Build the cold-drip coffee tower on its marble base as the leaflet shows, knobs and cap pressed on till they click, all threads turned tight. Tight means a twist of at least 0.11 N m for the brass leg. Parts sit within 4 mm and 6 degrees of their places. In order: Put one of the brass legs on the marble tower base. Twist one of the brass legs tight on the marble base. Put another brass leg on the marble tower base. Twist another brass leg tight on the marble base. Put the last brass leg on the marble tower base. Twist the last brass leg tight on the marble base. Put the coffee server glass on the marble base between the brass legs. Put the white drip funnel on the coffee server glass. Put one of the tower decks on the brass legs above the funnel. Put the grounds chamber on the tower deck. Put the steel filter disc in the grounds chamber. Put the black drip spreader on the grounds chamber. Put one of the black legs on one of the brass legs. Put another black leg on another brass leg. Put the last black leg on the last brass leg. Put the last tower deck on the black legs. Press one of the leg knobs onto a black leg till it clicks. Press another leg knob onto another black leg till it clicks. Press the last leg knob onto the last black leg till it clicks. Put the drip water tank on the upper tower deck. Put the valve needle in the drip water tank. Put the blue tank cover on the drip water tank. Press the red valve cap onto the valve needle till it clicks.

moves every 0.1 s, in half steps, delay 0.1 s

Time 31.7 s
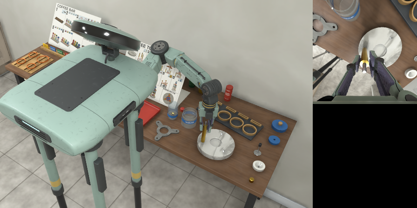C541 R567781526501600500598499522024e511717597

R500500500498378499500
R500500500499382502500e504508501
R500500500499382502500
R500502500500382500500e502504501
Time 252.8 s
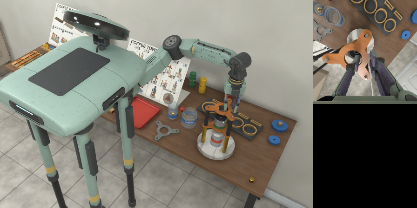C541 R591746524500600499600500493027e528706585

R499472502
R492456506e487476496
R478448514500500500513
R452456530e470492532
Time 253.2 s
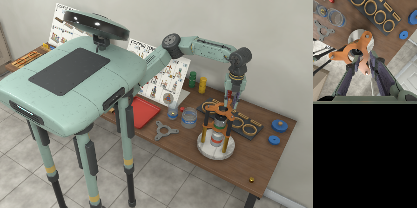C541 R589737525500600499600500493027e525701585

R430474546e461512559
R410492561
R395508568
R390522571e412520586
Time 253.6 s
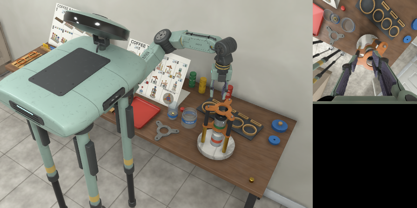C541 R571734537501600499600499493040e513704600

R389530574e392514582
R391532573e389518573
R389534573e389534566
R387536572e387546561
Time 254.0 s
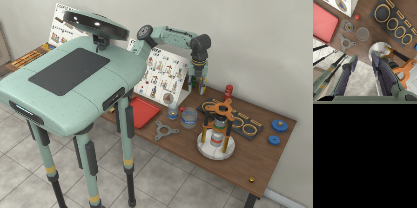C541 R547741553502600499600498493040e489710617

R392534569e378540548
R389534573501498503500e350522532
R387536574e323508512
R392534569e325508492
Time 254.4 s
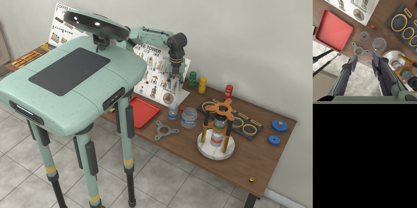C541 R527748566502600500600498494040e467715624

R392536571e321516474
R390536571e315514448
R390534571e320516427
R390534571e330512403
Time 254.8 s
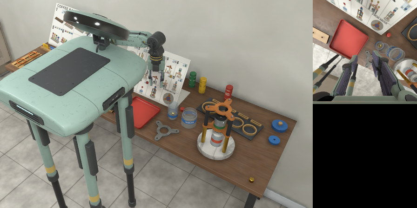C541 R500756583501600499600499494040e418719614

R390534571e348514388
R392534569e369508376
R394534570e393506373
R389534573e414506374
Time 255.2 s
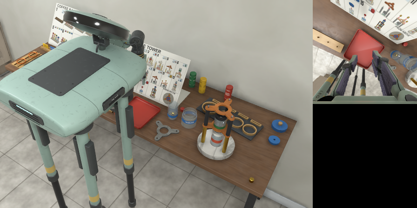C541 R480763597501600499600499494040e395722596

R389534573e435508385
R391534573e452512404
R389534574e463528427
R392534571e475514437
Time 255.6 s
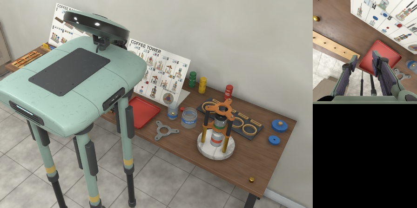C541 R454771614501600499600499493040e377727568

R392534571e484506448
R389536573501498503500e487516464
R391538573e489530482
R394544572e491536490
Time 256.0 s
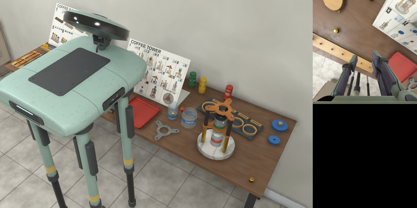C541 R430779629501600498600499494040e374731560

R396552571e494532498
R410558561e497530503
R423564552
R447564539
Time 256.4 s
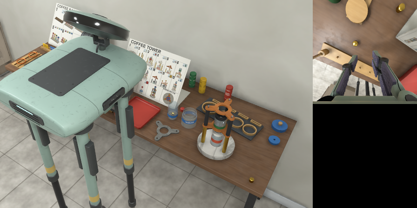C541 R410791642501600498600499494040e373738560

R466560526
R485544514
R496530505
R499516502
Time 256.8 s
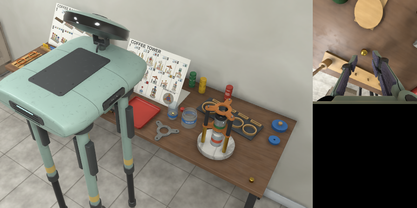C541 R405801645501600499600499494040e373744561

R500510500e496498499
hold
hold
hold
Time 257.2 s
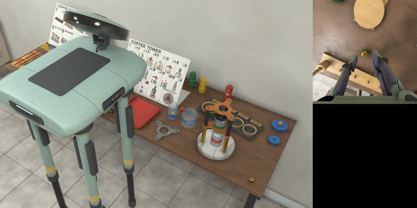C541 R405802645500600499600500494040e373744561

R499506504
R498514506
R498524506
R497528503
R499524502
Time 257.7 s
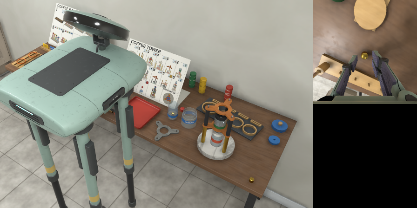C541 R405805646500600499600500494040e374746562

R500516500502500501469
R500510500
R500506500500500500500
hold
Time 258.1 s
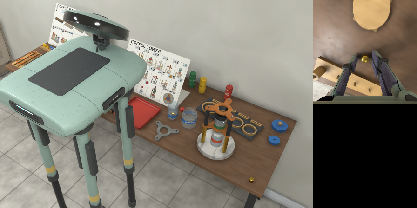C541 R405809646500600500600500494040e373748561

hold
hold
hold
hold
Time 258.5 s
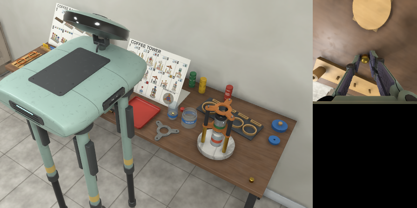C541 R405809646500600500600500494021e374748562

hold
R500486500
R500470500
R500464500
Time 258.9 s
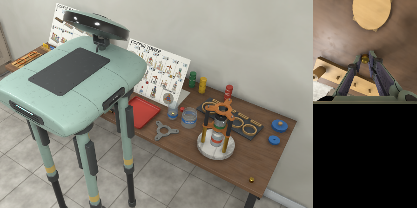C541 R405807646500600500600500494020e373747562

R498466499
R500480500
Re501488503
R500500500
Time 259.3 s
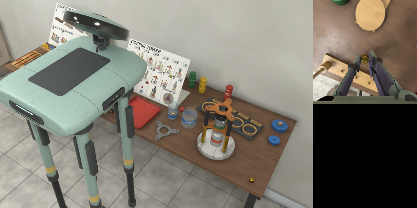C541 R405801646500600500600500494020e373745562

hold
hold
hold
R502488501
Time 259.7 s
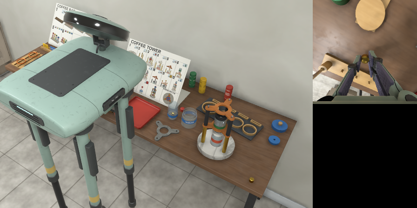C541 R405801646500600500600500494020e374744562

R505472497
R518450489
R536434480e500464494
R561426468e503458499
